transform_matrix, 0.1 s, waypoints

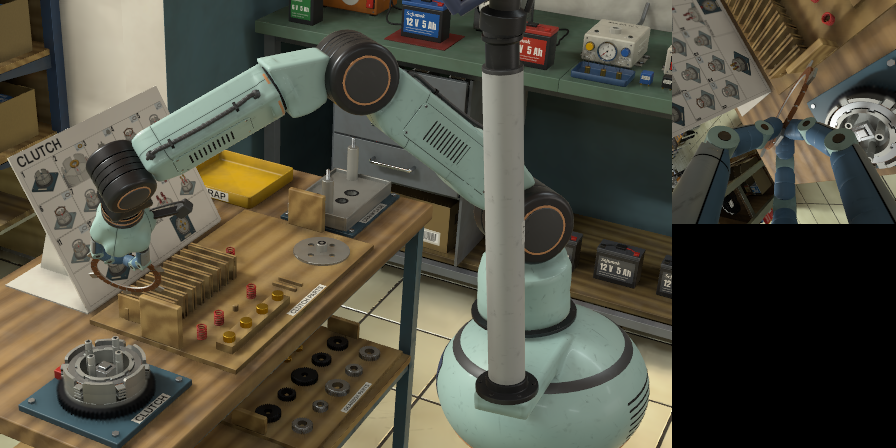R 496 327 218, 39 -45 -80, -23 80 -56, 1, tips 0 -10 146, 6 5 146, -6 5 145. Base. Camera -476 1502 1049, 41 -79 -46, -88 -47 3
matrix: -0.893 -0.226 0.389 0.496 -0.399 0.796 -0.455 0.327 -0.207 -0.561 -0.801 0.218; gripper: 0.001; thumb: 0.000 -0.010 0.146; index: 0.006 0.005 0.146; middle: -0.006 0.005 0.145
base: 0.000 0.000 0.000

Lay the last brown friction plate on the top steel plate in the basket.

matrix: -0.847 -0.233 0.477 0.480 -0.487 0.700 -0.523 0.357 -0.212 -0.675 -0.706 0.204; gripper: 0.000; thumb: 0.000 -0.001 0.142; index: -0.003 -0.002 0.140; middle: 0.002 -0.001 0.140
base: 0.000 0.000 -0.001
